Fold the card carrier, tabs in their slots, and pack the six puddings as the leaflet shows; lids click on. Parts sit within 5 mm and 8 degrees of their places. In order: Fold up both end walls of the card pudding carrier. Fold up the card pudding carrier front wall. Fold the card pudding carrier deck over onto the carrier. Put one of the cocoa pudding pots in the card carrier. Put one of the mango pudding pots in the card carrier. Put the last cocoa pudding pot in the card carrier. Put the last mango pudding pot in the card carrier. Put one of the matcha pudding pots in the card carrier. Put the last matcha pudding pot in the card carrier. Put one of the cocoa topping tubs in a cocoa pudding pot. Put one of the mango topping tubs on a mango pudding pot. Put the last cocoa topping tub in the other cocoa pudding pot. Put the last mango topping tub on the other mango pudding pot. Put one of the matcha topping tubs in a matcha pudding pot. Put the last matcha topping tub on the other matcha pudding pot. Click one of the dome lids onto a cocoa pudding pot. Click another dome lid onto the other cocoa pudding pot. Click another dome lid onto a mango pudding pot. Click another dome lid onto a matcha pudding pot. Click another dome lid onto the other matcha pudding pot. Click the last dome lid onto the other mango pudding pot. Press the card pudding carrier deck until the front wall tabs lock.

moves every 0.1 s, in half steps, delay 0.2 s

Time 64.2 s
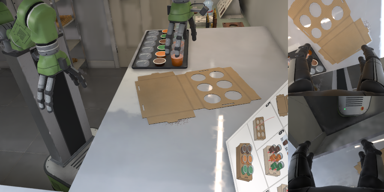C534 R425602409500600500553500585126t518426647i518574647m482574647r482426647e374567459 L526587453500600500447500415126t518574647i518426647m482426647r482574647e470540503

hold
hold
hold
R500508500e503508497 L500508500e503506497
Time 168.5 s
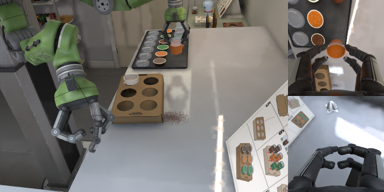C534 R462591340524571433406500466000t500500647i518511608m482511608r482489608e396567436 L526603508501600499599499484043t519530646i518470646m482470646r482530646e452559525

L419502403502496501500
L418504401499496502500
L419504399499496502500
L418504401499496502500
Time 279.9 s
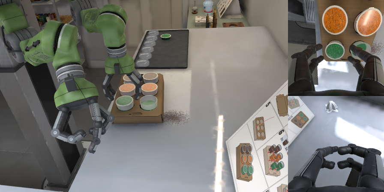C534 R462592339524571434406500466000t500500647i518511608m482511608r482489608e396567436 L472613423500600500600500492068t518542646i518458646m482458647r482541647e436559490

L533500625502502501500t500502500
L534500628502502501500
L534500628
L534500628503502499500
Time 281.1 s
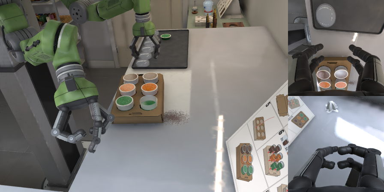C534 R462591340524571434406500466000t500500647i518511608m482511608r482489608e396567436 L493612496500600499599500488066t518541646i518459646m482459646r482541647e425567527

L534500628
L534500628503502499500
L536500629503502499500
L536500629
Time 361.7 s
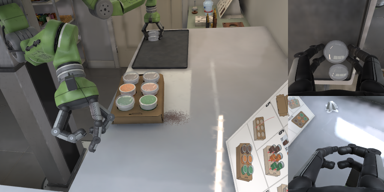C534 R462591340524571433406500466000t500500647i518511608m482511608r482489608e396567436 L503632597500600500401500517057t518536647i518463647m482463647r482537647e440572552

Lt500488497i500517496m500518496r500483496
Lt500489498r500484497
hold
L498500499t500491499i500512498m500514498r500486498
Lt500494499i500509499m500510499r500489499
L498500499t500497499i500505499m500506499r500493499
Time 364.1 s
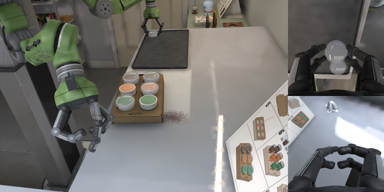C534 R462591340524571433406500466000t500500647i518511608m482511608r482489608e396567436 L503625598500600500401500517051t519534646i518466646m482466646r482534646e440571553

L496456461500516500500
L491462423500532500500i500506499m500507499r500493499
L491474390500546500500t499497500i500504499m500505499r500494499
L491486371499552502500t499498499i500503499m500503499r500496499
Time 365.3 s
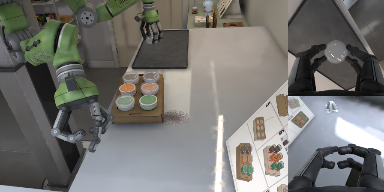C534 R462591340524571433406500466000t500500647i518511608m482511608r482489608e396567436 L499614542500600501442499582050t519533646i518467646m482467646r482533646e426575534

L491492366497554501500
L491492366497554501500m500503500
L491492366497556501500r500497500
L489492365497556501500
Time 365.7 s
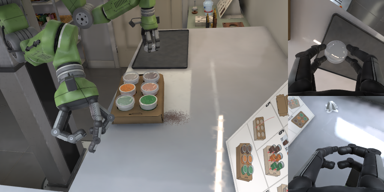C534 R462591340524571433406500466000t500500647i518511608m482511608r482489608e396567435 L498613514500600501478499597050t519533646i518467646m482467646r482533646e426574530

L489490365498556499500m500504499
L488490367498556499500
L490492377497554501500
L492494388497554501500
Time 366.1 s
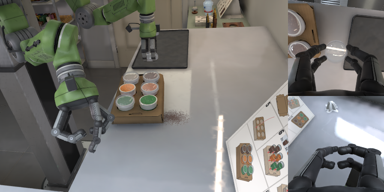C534 R462591340524571433406500466000t500500647i518511608m482511608r482489608e396567436 L496611487500600501517499599050t519533646i518467647m482467647r482534646e432572522

L491496404496556500500r500496499
L492496413496558498500
L493498420498558499500
L493498420498558499500
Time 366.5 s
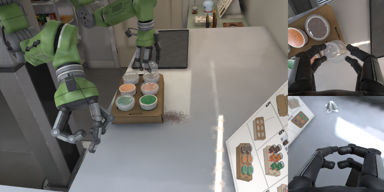C534 R462591340524571433406500466000t500500647i518511608m482511608r482489608e396567436 L495610465500600501549499587050t519533646i518467647m482467646r482534646e438568511

L493498420497558501500r500495499
L493498420498558499500i500504499m500504499
L493498420498558499500
L493498420498558499500
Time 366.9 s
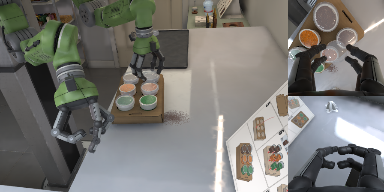C534 R462591340524571433406500466000t500500647i518511608m482511608r482489608e396567436 L494610446500600501583500556050t519533646i518467647m482467646r482534646e442564501

L493498420498558499500
L494498422498556499500m501505500
L494498436498548499500
L496498452496536500500
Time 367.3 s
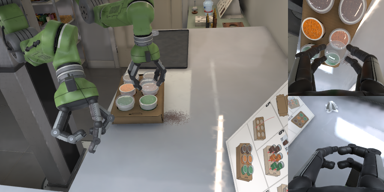C534 R462591339524571433406500466000t500500647i518511608m482511608r482489608e396567436 L493610429500600501598500518050t519533646i518467646m482467646r482533646e446557490

L496498474496520500500
hold
Lm501504499
Li501503500r501496500
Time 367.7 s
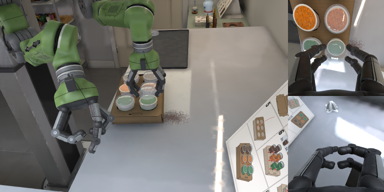C534 R462592339524571434406500466000t500500647i518511608m482511608r482489608e396567436 L492610418500600500600500492050t519533646i518467646m482467646r482533646e448550482

Li501503500r501496500
Li501503500r501496500
Li501504499r501496499
L500498504i501503499r501496499
Li501503499r501496499
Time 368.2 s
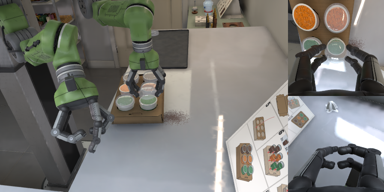C534 R462591340524571434406500466000t500500647i518511608m482511608r482489608e396567436 L492610418500600500600500492050t519533646i518467646m482467646r482534646e448551482

Li501503500m501504500
Lt499497499i501504499m501505499r501495499
Li501505499m501505499r501494499
L502500501502500505500i501505499m501505499r501494499
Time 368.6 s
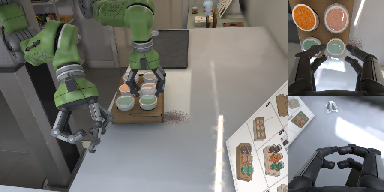C534 R462591340524571434406500466000t500500647i518511608m482511608r482489608e396567436 L492610419500600499600500492050t519533646i518467646m482467646r482534646e448551482

L506504501502500514500i501505500
L511506501502500521500t500496499i501505499m501506499r501494499
L513512501503500523500i501506499m501506499r501493499
L510518502501500518500t500496500i501505499m501506499r501494499
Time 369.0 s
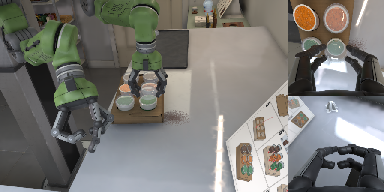C534 R462591340524571434406500466000t500500647i518511608m482511608r482489608e396567436 L493611418493600501599507492050t518533646i518467646m482467646r482533646e451548481

L501524503i501505499m501506499r501494499
L494522504499500502500i501505499m501506499r501494499
L488510503i501507499m501507499r501493499
L486502502499500497500t500494499i501508499m501508499r501491499
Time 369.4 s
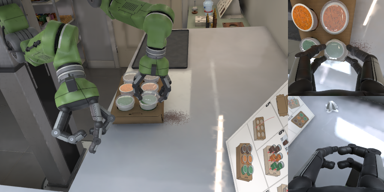C534 R462592339524571434406500466000t500500647i518511608m482511608r482489608e396567436 L494616418483598502598517492051t518534646i518467646m482466646r482534646e457540477

L488500503498500490500t500493498i501510498m501511498r501489498
L491502505498500486500t500491498i501512498m501513498r501487498
L491504505498500481500i501513498m501514498r501486498
L495504502498500479500t499490498i501514497m501515497r501485497
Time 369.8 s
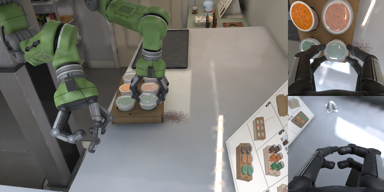C534 R462591339524571434406500466000t500500647i518511608m482511608r482489608e396567436 L492617418487599501599513492052t519534646i518466646m482466646r482535646e455543478

L495506502499500484500i501515497m501515497r501485497
L497506503499500488500i501514497m501515497r501485497
L498508504i501514497m501515497r501485497
L499506502
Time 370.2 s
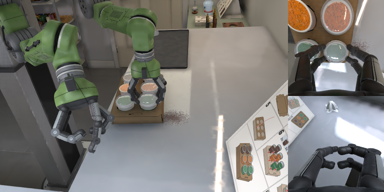C534 R462591340524571434406500466000t500500647i518511608m482511608r482489608e396567436 L492618418499600500600501491052t519534646i518466646m482466646r482535646e449551482

hold
hold
L500506504t499487497i501518496m501519496r501481496
L498508504t499479494i501530491m501531491r501469491
L498512504t499476493i501534489m501535488r501465488
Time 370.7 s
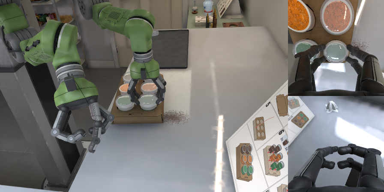C534 R462591340524571434406500466000t500500647i518511608m482511608r482489608e396567436 L492618418501600500600499492052t519534646i518466646m482466646r482534646e448551482

L498516504i501535489m501535488r501465488
L498520504i501535489m501535488r501466488
L498524505i501535489m501535488r501466488
L498528505
L498532505
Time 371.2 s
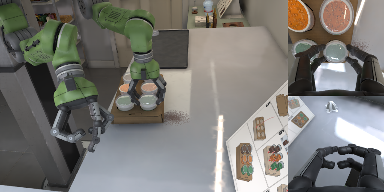C534 R462591340524571433406500466000t500500647i518511608m482511608r482489608e396567435 L492619418501600499600499492051t519533646i518466646m482466646r482533646e448551482

hold
hold
L498522504
L497512505t499482496i500527493m500527493r500474493
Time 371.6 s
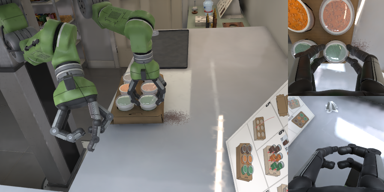C534 R462591340524571433406500466000t500500647i518511608m482511608r482489608e396567436 L492619418501600499600499492051t519533646i518466646m482466645r482533645e448551482

L498506504t500494499i500510499m500510499r500491499
L498500504t500499500i500501500m500501500r500499500
L498496504t500499500
L498494505t499500501i500501501m500501501r500499501
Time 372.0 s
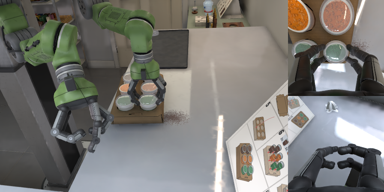C534 R462592340524571434406500466000t500500647i518511608m482511608r482489608e396567435 L492619418501600500600499492051t519533646i518466646m482466646r482534646e448551482

L498490505t499495500i500509500m500509500r500492500
L498486504t499488498i500517497m500517497r500483497
Lt499483496i500523494m500524494r500476494
Lt499486496i500519495m500520495r500480495
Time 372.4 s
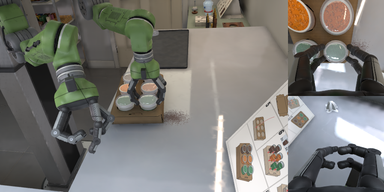C534 R462592339524571434406500466000t500500647i518511608m482511608r482489608e396567436 L492618418500600500600500491054t519535647i518464647m482464647r482535647e448552482

Lt499489498i500515497m500515497r500484497
Lt499492499i500511498m500512498r500488498
Lt499494499i500509499m500509499r500491499
L497502501i500508499m500508499
L496506498t499494499r500491499
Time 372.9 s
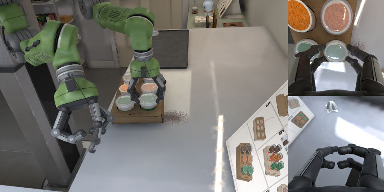C534 R462591339524571434406500466000t500500647i518511608m482511608r482489608e396567436 L492617418500600500600500492053t519534647i518465646m482465647r482535647e448551482

L498506499
L499504502t500495499i500506499m500507499r500493499
L499502502t500498500i500502500m500502500r500498500
Lt500501500i500499500m500499500r500501500
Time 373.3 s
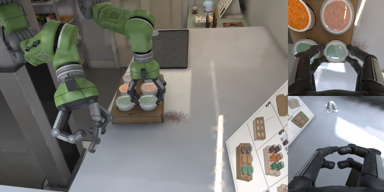C534 R462591340524571434406500466000t500500647i518511608m482511608r482489608e396567436 L492618418500600500600500492053t519534647i518465647m482465647r482535647e448551482

Lt500502500i500499500m500499500r500502500
Lt500502500i500498500m500498500r500502500
Lt500503500i500498500m500498500r500503500
Lt500505500i500496500m500496500r500504500
Lt499504500i500496500
